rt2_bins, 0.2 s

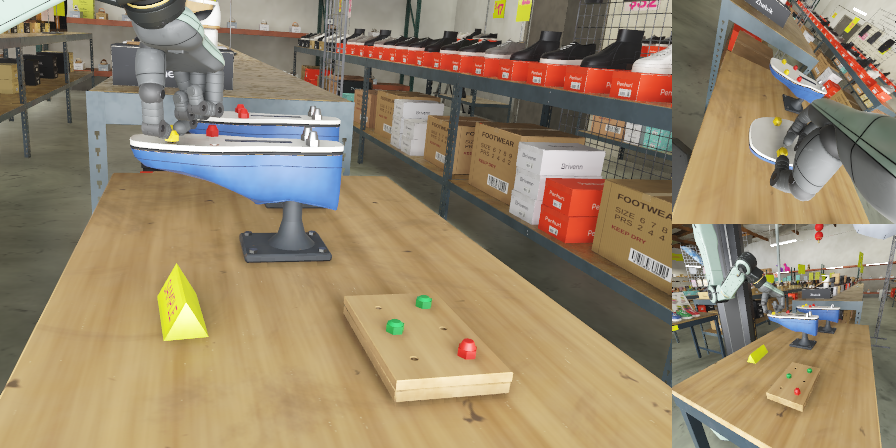R 183 349 162, 0 0 -100, -63 78 0, 10, tips 23 36 128, 24 77 131, 8 52 89, -14 48 79. Base. Camera 932 64 297, -77 56 -29, 57 82 6

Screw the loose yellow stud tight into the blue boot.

0 128 128 126 127 127 126 246 128 131 129 129 124 128 128 128 128 128 128 128 128 128 128
